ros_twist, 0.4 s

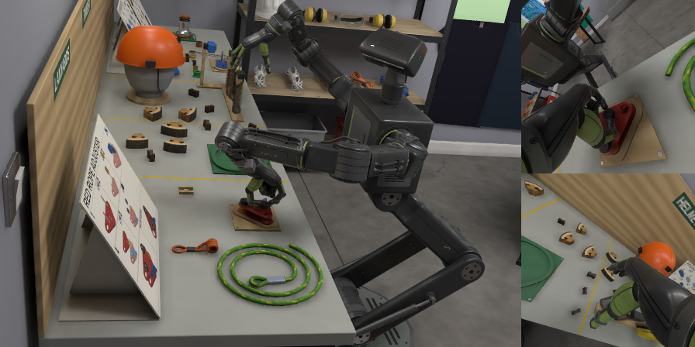R 396 -305 1080, 0 1 -100, 100 -9 0, 96, tips 15 -12 123, 21 106 124, 4 106 125, -13 107 122, -28 104 102. L 436 277 885, -1 -2 -100, 99 16 -1, 9, tips 19 -31 107, 17 -66 108, 6 -45 63, -10 -43 56, -22 -42 51. Base. Camera 782 1623 1659, -21 -87 -44, -98 18 12

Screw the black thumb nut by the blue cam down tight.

right_twist: {linear: {x: 0.001, y: 0.000, z: 0.000}, angular: {x: 0.00, y: 0.00, z: 0.00}}
right_gripper: {position: 0.096}
right_thumb: {thumb_x: 0.000, thumb_y: 0.000, thumb_z: 0.000}
right_index: {index_x: 0.000, index_y: 0.000, index_z: 0.000}
right_middle: {middle_x: 0.000, middle_y: 0.000, middle_z: 0.000}
right_ring: {ring_x: 0.000, ring_y: 0.000, ring_z: 0.000}
right_little: {little_x: 0.000, little_y: 0.000, little_z: 0.000}
left_twist: {linear: {x: 0.000, y: 0.000, z: 0.000}, angular: {x: 0.00, y: 0.00, z: 0.00}}
left_gripper: {position: 0.017}
left_thumb: {thumb_x: -0.003, thumb_y: 0.025, thumb_z: 0.010}
left_index: {index_x: -0.005, index_y: -0.026, index_z: 0.006}
left_middle: {middle_x: 0.000, middle_y: 0.000, middle_z: 0.000}
left_ring: {ring_x: 0.000, ring_y: 0.000, ring_z: 0.000}
left_little: {little_x: 0.000, little_y: 0.000, little_z: 0.000}
cmd_vel: {linear: {x: 0.000, y: 0.000}, angular: {z: 0.000}}
